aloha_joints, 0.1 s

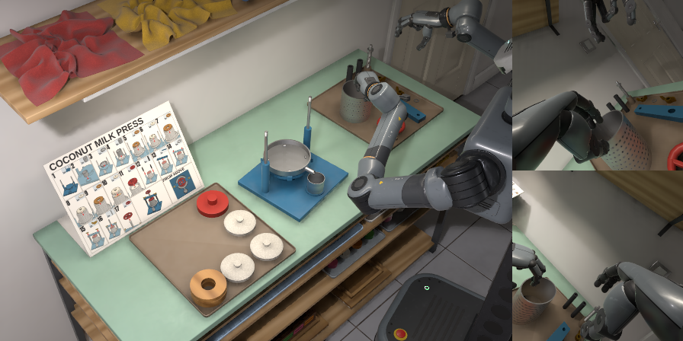R joints -14 62 34 137 58 -70 27, 489 -403 1067, 35 0 -94, 94 0 35, 66, tips 17 5 123, 27 88 125, 6 88 125, -13 40 66. L joints 52 12 -64 94 7 -49 51, 554 -241 925, 34 -34 -88, -62 62 -47, 30, tips 17 -23 124, 26 -70 124, 6 -70 124, -13 -40 66. Torso joints 589. Base. Camera -81 1382 2236, 39 -59 -70, -83 -55 0
[0.908, 0.211, -1.113, 1.645, 0.124, -0.853, 0.883, 0.31, 0.017, -0.023, 0.124, 0.026, -0.070, 0.124, 0.006, -0.070, 0.124, -0.013, -0.040, 0.066, -0.246, 1.088, 0.597, 2.398, 1.009, -1.229, 0.469, 0.69, 0.017, 0.005, 0.123, 0.027, 0.088, 0.125, 0.006, 0.088, 0.125, -0.013, 0.040, 0.066, 0.589, 0.000, 0.000, 0.000]

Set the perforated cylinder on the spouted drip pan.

[0.895, 0.205, -1.120, 1.624, 0.107, -0.832, 0.886, 0.31, 0.017, -0.023, 0.124, 0.026, -0.070, 0.124, 0.006, -0.070, 0.124, -0.013, -0.040, 0.066, -0.246, 1.088, 0.596, 2.398, 1.009, -1.228, 0.469, 0.69, 0.017, 0.004, 0.123, 0.027, 0.088, 0.125, 0.006, 0.088, 0.125, -0.013, 0.040, 0.067, 0.589, 0.000, 0.000, 0.000]
